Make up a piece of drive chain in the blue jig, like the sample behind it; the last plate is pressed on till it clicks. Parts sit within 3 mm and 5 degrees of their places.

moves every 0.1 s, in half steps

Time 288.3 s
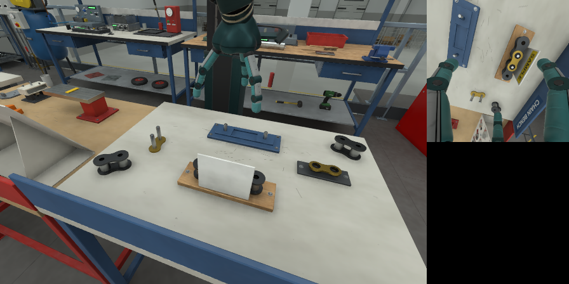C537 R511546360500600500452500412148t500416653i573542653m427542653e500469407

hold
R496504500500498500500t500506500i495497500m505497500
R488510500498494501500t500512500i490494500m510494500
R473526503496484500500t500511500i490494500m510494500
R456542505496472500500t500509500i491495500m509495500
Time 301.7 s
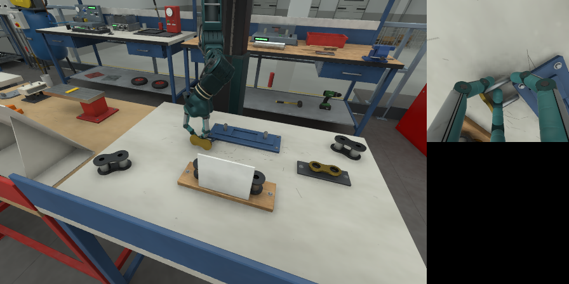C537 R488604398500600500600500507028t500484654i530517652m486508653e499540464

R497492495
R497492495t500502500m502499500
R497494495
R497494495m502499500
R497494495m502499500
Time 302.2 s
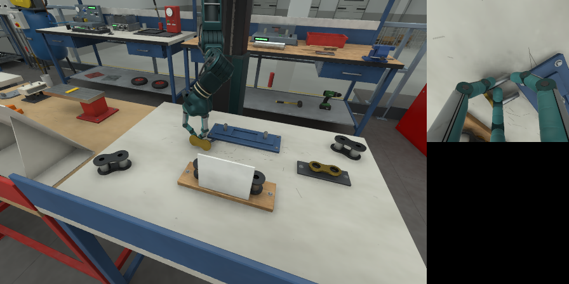C537 R487602396500600500600500507024t500486654i530517652m489506653e499540463

R497494495m502499500
R496496493m502499500
R496496493m502499500
R497496495m502499500
R498498497t500501500
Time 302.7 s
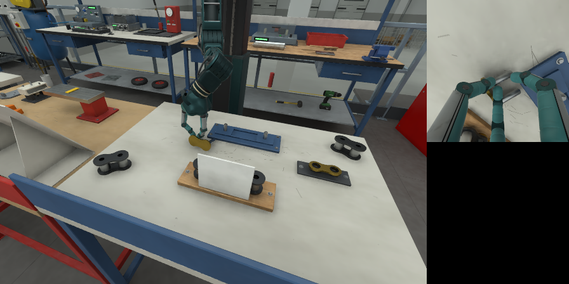C537 R487601395500600500600500507022t500486654i530517652m492505653e499540462

hold
Rt500502500
hold
hold
R503500505500504500500
R506500510500506500500
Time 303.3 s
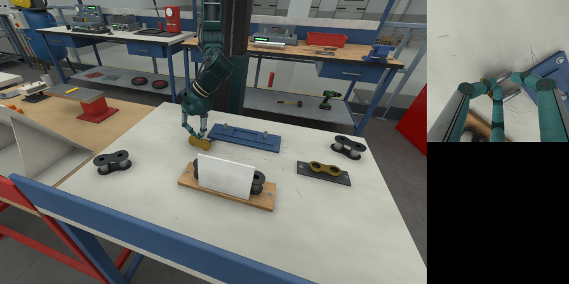C537 R487601395500600500600500505020t500488654i530517652m492504653e499540462

R508502516500508500500
R510502520500510500500
R508504516500510500500
R505502511
hold
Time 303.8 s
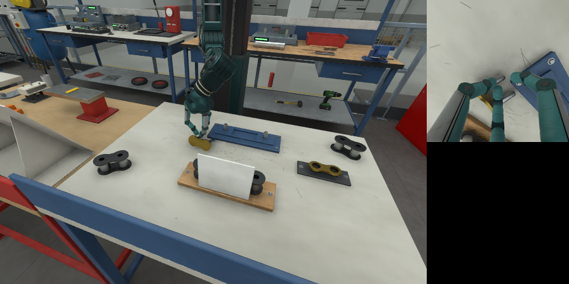C537 R489602399500600500600500499020t500488654i530517652m492504653e499540464

R501500502
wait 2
Rt500493499m493504500
hold
Rt500493499m493504500
Rm493504500
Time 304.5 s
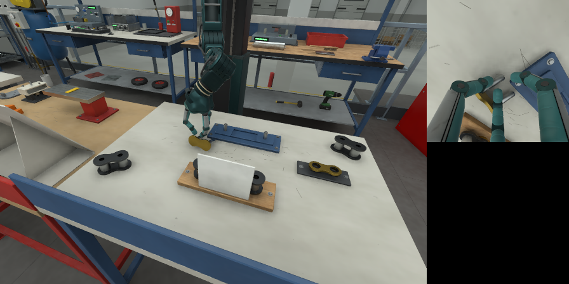C537 R489602399500600500600500499030t500481653i530517652m486508653e500541465

hold
hold
hold
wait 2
R499508498
R498518497
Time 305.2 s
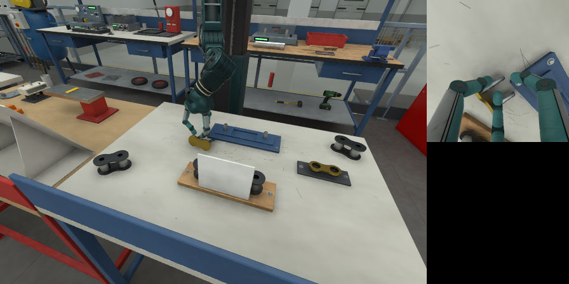C537 R489602399500600500600500499034t500480653i530517652m481511653e500540464

R499522498
R500520500
R500516500
R500512500
hold
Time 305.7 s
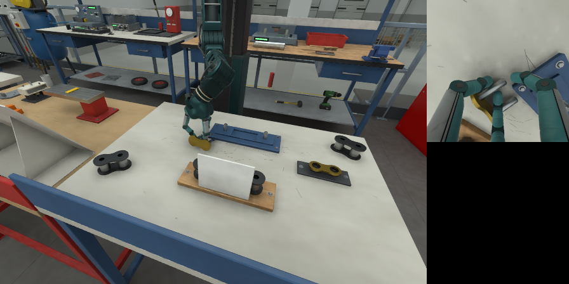C537 R488607399500600500600500499034t500480653i530517652m481511653e500540464

R500502500
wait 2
Rm512493496
Rt500514498m515492493
Rt500518494m514492492
Rm515492490
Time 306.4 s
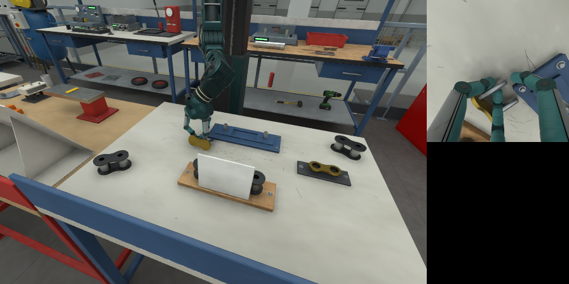C537 R488607399500600500600500499026t500486653i530517652m488507650e500540464

hold
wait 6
R499498498
hold
R499496498
R499494498
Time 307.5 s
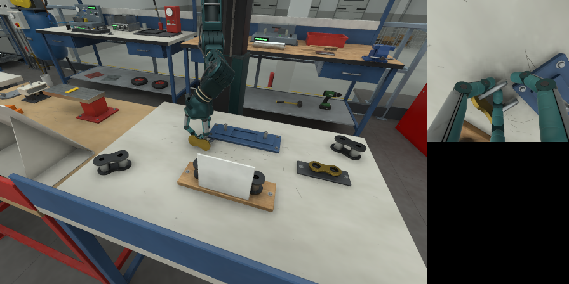C537 R488607398500600500600500499025t500486653i530517652m488507650e500540464

R499492498
R499492498
R498492497
R498490497
R498490497
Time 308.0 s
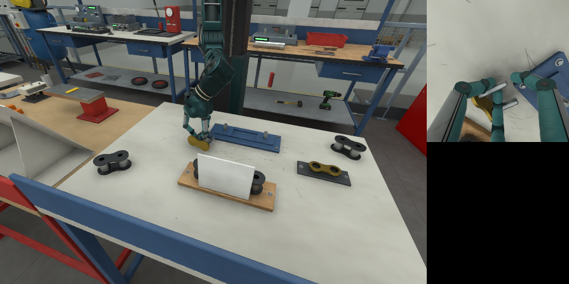C537 R488605398500600500600500499025t500486653i530517652m488507650e499540463

R498490497
R497488495
R497488495
R498492497
R499496498
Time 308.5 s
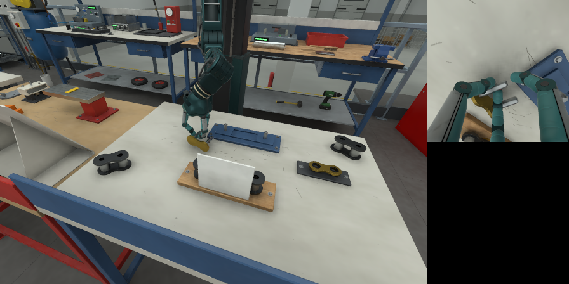C537 R487603397500600500600500499025t500486653i530517652m488507650e499540462

hold
hold
R499496498503502498500
R498494497507500496500
R497492492510500494500
R495492492513500491500
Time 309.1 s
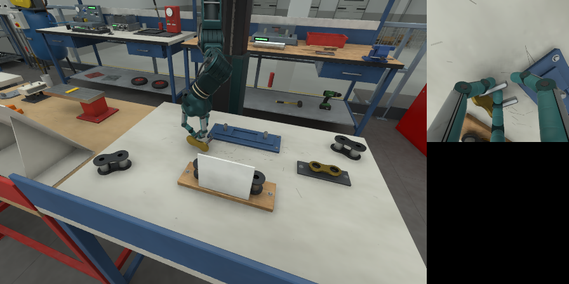C537 R487602396502600505600498498025t500486653i530517652m488507650e499538459

R494490490513500491500
R494490490515500490500
R494490490515500490500
R492490488517500489500
R492492488517500489500
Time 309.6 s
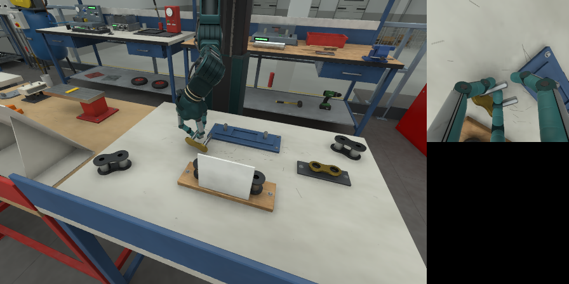C537 R486600394511598519599489498025t500486653i530517652m488507650e497533448

R493492485517500489500
R493494485517500489500
R490494485517500489500
R491496487515500490500
R492496488513500491500
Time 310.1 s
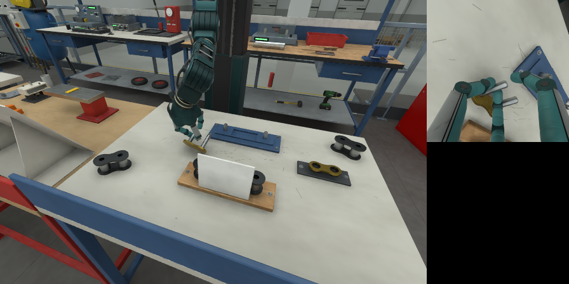C537 R484599391519593533598481495025t500486653i530517652m488507650e493522433

R494496490510500494500
R496496493507500496500
R498498497503500498500e492438450
R500498500502500499500e495438456
R500496500e498460471
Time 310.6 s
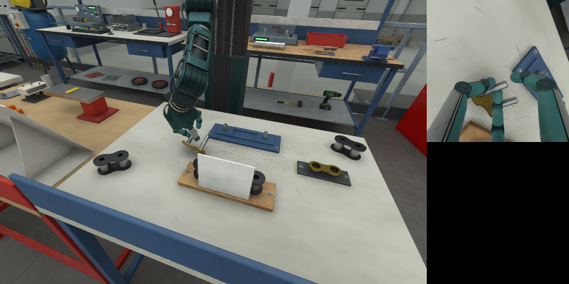C537 R483598390524589539597477494025t500486653i530517652m488507650e491506421

Re499490491
hold
hold
R497500502500500500500e498538520
R494498509e500568545
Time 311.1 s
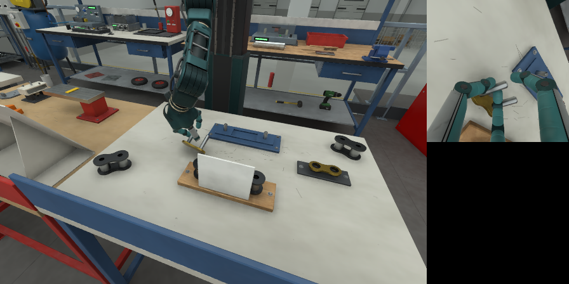C537 R483598390524589540597477494025t500486653i530517652m488507650e491506421

R490498518502500499500e497568547
R487496520502498496500e494544535
R485496521504498495500e492530524
R485496521504496495500
R486498523505496497500
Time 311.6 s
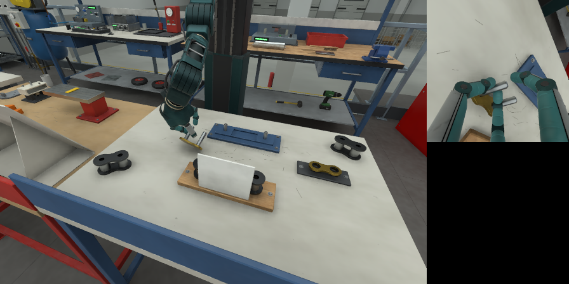C537 R480597395525587542597475495025t500486652i530517652m487507650e489518430

R486498523505496497500
R488496522506496494500
R488496522506496494500
R490498521506496494500
R490498521506496494500
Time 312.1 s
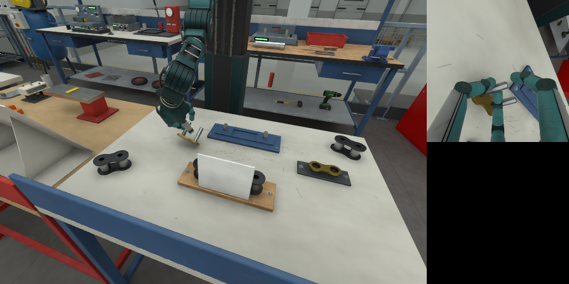C537 R477597401527584548596471497025t500487652i530517652m487507651e487522434

R491500520506498494500
R493498519505498497500
R493498519505496497500
R493500519506496494500
R495500518506496494500
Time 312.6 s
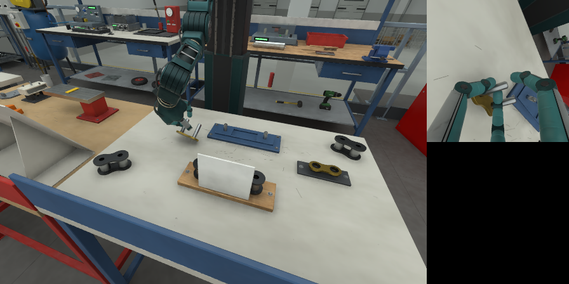C537 R475597406529580553594467498025t500487652i530517652m487507651e486523436

R495500518506496494500
R496500517504496495500
R496500517504496495500
R496500517506496494500
R496500517507496496500
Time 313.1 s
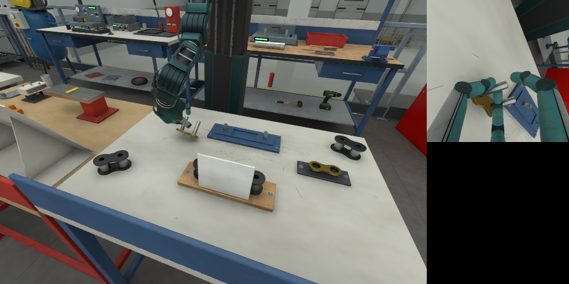C537 R474597410531575558593462499025t500487652i530517652m487507651e485525438

R498500515507496496500
R498500515506496494500
R500500514506496494500
R501502516504496495500
R501502516504496495500
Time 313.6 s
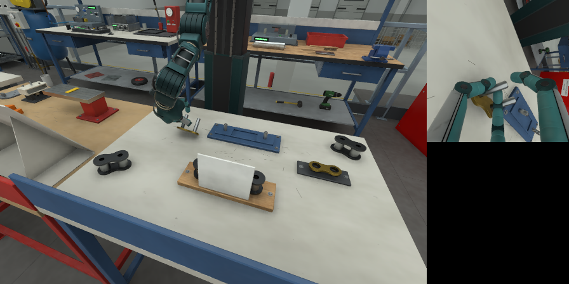C537 R474597414532571563591458500025t500487652i530517652m487507651e484525438

R501502516506496494500
R502502515507496496500
R501502513507496496500
R502502515506496494500
R501502513504496495500
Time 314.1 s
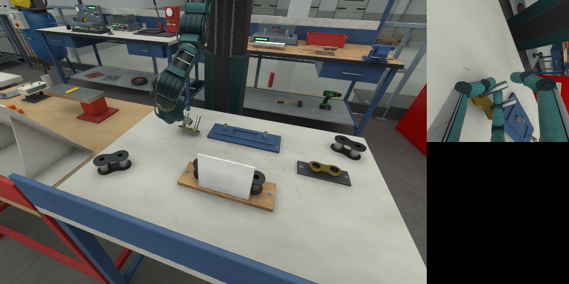C537 R474598418533566567589454501025t500486652i530517652m487507650e484525438

R503502512505498497500
R503502508503498498500
hold
hold
hold
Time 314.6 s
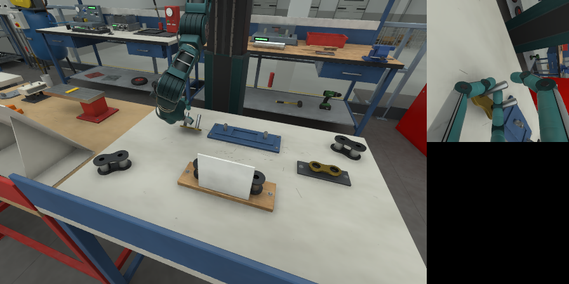C537 R474598420534564569588452501025t500486652i530517652m487507650e484525438

R499498498
R498498497
R497500495
R497500492
R497498492
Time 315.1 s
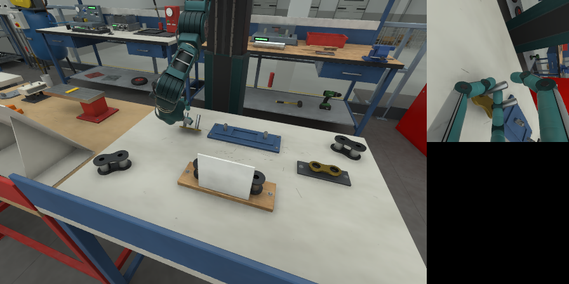C537 R474598419534564569588452501025t500486652i530517652m487507650e483523437

R497498492
hold
hold
hold
Rt500499500i498499500m496502502
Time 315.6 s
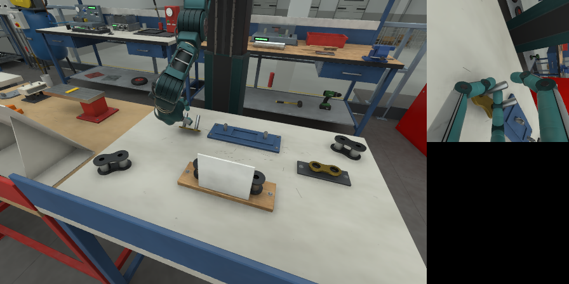C537 R473598418534564569588452501025t500486652i530517652m487507650e483522435

R501500497i493496500
Ri490494500
Ri490494500
R500502504t500496500i492495500
R502500506
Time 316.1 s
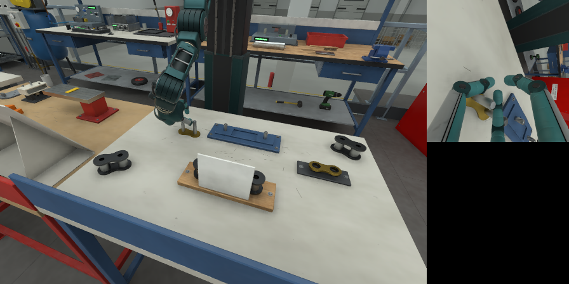C537 R474598418534564569588452501021t500483652i518511653m484509652e483522435

R502494506t500496500
R502486503
R503476505m499501501
R504466510
R504460510
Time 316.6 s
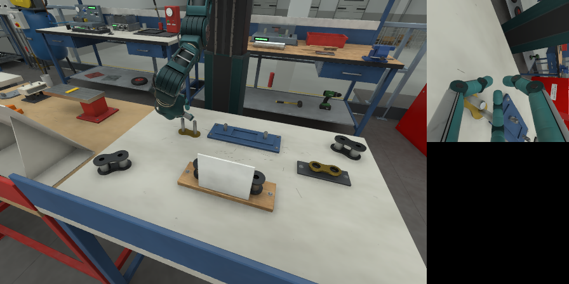C537 R474593420534564569588453501022t500481652i517510652m483510653e485527441

R504460510
R502470506
R500482504
R501492502
hold
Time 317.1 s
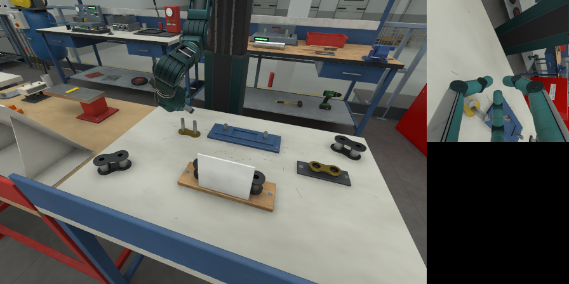C537 R475587421534564569588453501022t500481652i517510652m483510653e486530445

R500500500
hold
R498498501t500498500i502501500m498501500
R492498503494496502500t500492500i507504500m493504500
R486496504487492506500t500492500i508504500
R483490499475488513500t500494500
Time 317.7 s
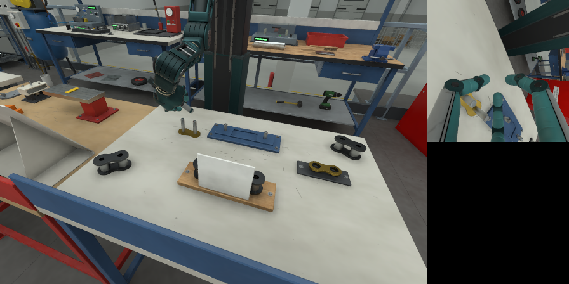C537 R473586421529569566589455507036t500473653i523513652m477513653e486532447

R486482490461488520500
R504480473447490524500
R525484461440490524500
R542492454437490521500
R549502457443490518500
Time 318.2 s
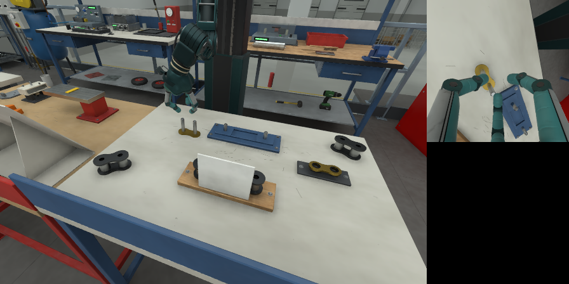C537 R477584412508596526594484531039t500472653i524514653m476514653e493540464

R543512468452492514500
R534516478462494510500
R523514488474496507500
R515510493483496504500
hold
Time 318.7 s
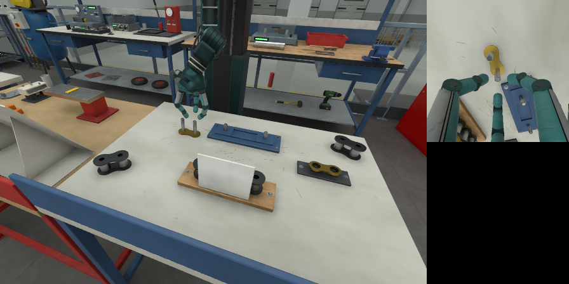C537 R483587407500600501592500538039t500472653i524514653m476514653e497544477

R502502499
hold
hold
R500508500t500503500i497498500m504498500
R500516500t500505500i495497500m505497500
R500528500t500505500m505497500
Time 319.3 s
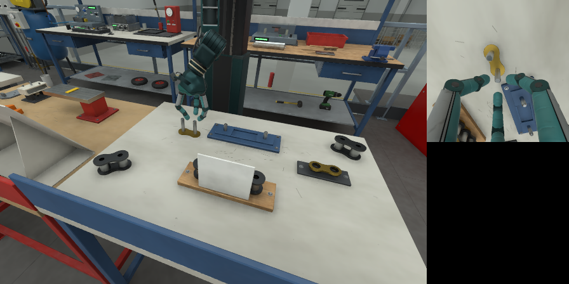C537 R483589407500600501592500538032t500475653i521512653m479512653e497544478

R500536500t500505500i495497500m506497499
R500538500498500501500t500505500i495497500m506497499
R500534500t500505500i495497500m505497500
R500524500t500505500i495497500m504498500
R500514500t500505500i495497500m504498500
